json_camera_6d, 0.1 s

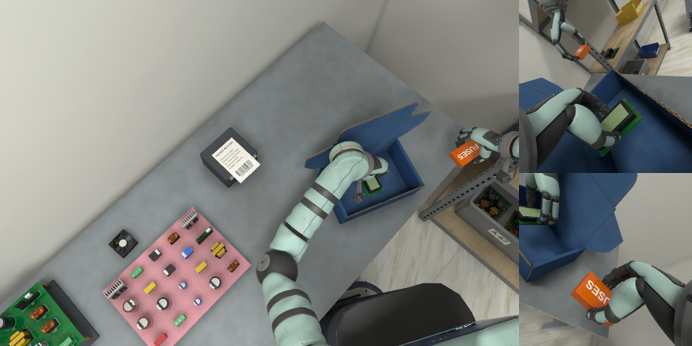R 529 -57 1019, 1 33 94, -53 -80 28, 40, tips 13 9 105, 18 62 106, 4 63 106. L 294 11 1063, 1 34 94, -93 36 -12, 32, tips 13 -16 104, 18 -60 105, 4 -61 105. Base. Camera 1096, 0 -33 -94
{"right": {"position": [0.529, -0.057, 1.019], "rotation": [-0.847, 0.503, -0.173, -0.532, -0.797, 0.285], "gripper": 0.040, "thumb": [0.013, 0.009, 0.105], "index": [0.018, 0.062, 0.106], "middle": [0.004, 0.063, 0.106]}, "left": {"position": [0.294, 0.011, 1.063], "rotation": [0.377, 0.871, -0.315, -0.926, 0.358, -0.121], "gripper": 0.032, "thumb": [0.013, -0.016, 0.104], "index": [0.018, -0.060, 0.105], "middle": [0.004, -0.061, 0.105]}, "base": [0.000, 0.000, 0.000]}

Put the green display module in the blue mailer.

{"right": {"position": [0.530, -0.057, 1.019], "rotation": [-0.847, 0.504, -0.172, -0.532, -0.797, 0.285], "gripper": 0.025, "thumb": [0.013, 0.022, 0.104], "index": [0.018, 0.053, 0.103], "middle": [0.004, 0.059, 0.105]}, "left": {"position": [0.294, 0.024, 1.098], "rotation": [0.377, 0.871, -0.314, -0.926, 0.358, -0.119], "gripper": 0.017, "thumb": [0.014, -0.025, 0.102], "index": [0.018, -0.053, 0.104], "middle": [0.004, -0.057, 0.104]}, "base": [0.000, 0.000, 0.000]}
